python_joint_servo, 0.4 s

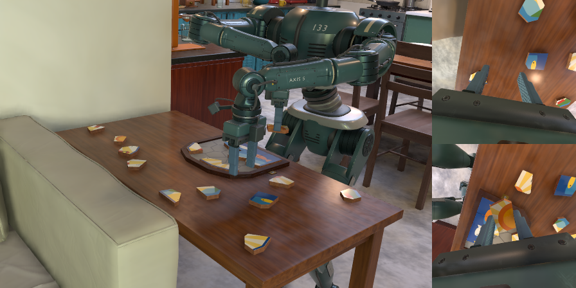R joints 95 1 -97 102 -87 82 -22, 324 82 158, 0 0 -100, 84 55 0, 37. L joints 90 22 -98 52 96 -84 -57, 614 196 143, 0 -1 -100, -100 -6 0, 57. Torso joints 325. Base. Camera 1445 884 605, -68 -64 -35, -70 72 5
right.servo_j([1.662, 0.016, -1.692, 1.786, -1.511, 1.436, -0.390])
right.gripper.move(0.037)
left.servo_j([1.577, 0.384, -1.707, 0.901, 1.668, -1.469, -1.003])
left.gripper.move(0.057)
torso.move(0.325)
base.move(0.000, 0.000, 0.000)

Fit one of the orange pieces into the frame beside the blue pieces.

right.servo_j([1.679, 0.015, -1.698, 1.786, -1.494, 1.426, -0.391])
right.gripper.move(0.032)
left.servo_j([1.598, 0.383, -1.745, 0.904, 1.703, -1.457, -1.004])
torso.move(0.288)
